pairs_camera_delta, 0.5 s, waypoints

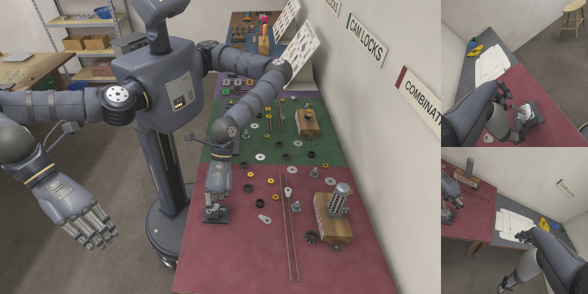R -276 164 563, 5 75 66, 85 32 -43, 96, tips 15 -12 123, 21 106 124, 4 106 125, -13 107 122, -28 104 102. L -26 158 813, -4 69 72, 14 -71 69, 29, tips 16 -16 107, 16 -78 108, 6 -43 69, -9 -41 61, -22 -40 55. Camera 753, -5 -75 -66

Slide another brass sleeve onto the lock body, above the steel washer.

R: position x=+0 y=+0 z=+0 thumb thumb_x=+0 thumb_y=+0 thumb_z=+0 ring ring_x=+0 ring_y=+0 ring_z=+0 | L: position x=-3 y=-39 z=-34 rotation rx=+0.1 ry=+0.0 rz=+0.0 grip=+1 thumb thumb_x=+0 thumb_y=+1 thumb_z=+0 index index_x=+0 index_y=+0 index_z=+0 middle middle_x=+0 middle_y=+0 middle_z=+5 ring ring_x=+0 ring_y=+0 ring_z=+3 little little_x=+1 little_y=+1 little_z=+4
